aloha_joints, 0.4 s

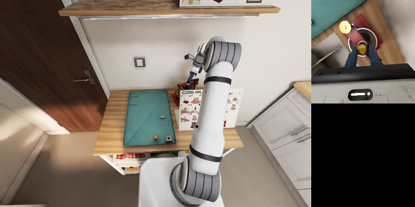R joints 16 44 72 11 62 -86, 706 -141 1089, 7 16 -99, 91 -42 0, 28. Torso joints 610. Base. Head -2 50. Camera 1 147 1638, 65 -2 -76, -4 -100 0
[0.272, 0.772, 1.262, 0.192, 1.089, -1.499, 0.25, 0.610, 0.000, 0.000, 0.000, -0.037, 0.867]

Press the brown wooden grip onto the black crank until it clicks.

[0.271, 0.771, 1.263, 0.191, 1.088, -1.497, 0.31, 0.610, 0.000, 0.000, 0.000, -0.038, 0.867]
